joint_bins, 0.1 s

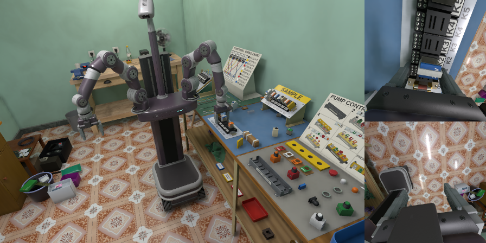R joints 60 9 24 102 0 45 -60, 241 -497 141, 0 0 -100, 0 -100 0, 94. L joints 35 6 41 121 1 12 144, 265 328 21, 0 0 -100, -1 -100 0, 71. Torso joints 638. Base. Camera 1386 -256 776, -83 22 -51, 31 94 -10

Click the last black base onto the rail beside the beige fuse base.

128 128 128 128 128 128 128 255 128 128 128 128 128 128 128 234 128 128 128 128
